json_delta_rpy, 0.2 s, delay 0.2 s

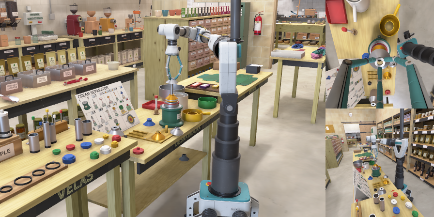R 348 -235 306, 0 1 -100, -57 82 0, 27, tips 0 -20 199, 18 10 199, -16 10 199. Base. Camera 128 1944 773, 12 -95 -29, -99 -13 0

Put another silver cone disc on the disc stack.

{"arm": {"grip": 0.07}}
